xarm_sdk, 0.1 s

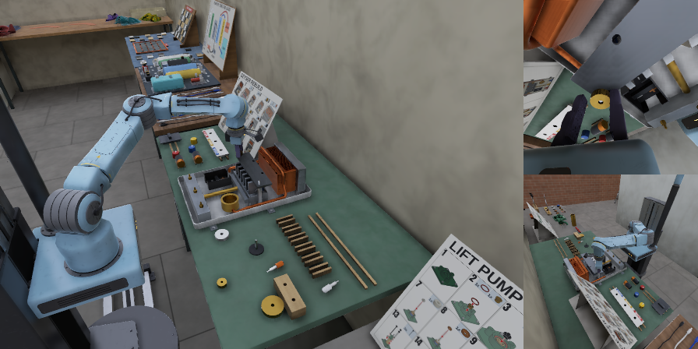R 610 229 105, 1 -1 -100, -53 -85 0, 35. Base. Camera 284 -844 772, 30 77 -57, 92 -38 -3
arm.set_servo_cartesian([610.2, 229.5, 104.6, 179.9, -0.6, -31.8])
arm.set_gripper_position(416)
base.move(0.0, 0.0, 0.0)

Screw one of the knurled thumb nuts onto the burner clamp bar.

arm.set_servo_cartesian([610.5, 228.6, 104.1, 179.7, -0.5, -28.8])
